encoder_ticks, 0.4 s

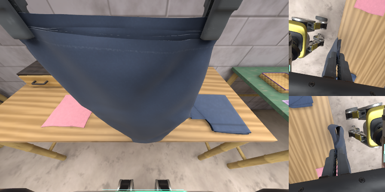R joints 142 30 -88 104 -37 103 -9, 265 -83 1303, -1 0 -100, -100 -1 1, 5. L joints 147 42 -94 109 -37 108 -16, 264 153 1304, -1 0 -100, 100 1 -1, 5. Torso joints 463. Base. Head 0 48. Camera 119 0 1335, 67 0 -74, 0 -100 0
3668,2393,1041,3236,1622,3223,1946,5,3721,2531,982,3289,1626,3272,1869,5,463,0,0,2048,2049,2595

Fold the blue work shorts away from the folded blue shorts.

3689,2438,1047,3296,1685,3222,1973,7,3739,2519,993,3327,1696,3245,1922,7,463,0,0,2048,2049,2595
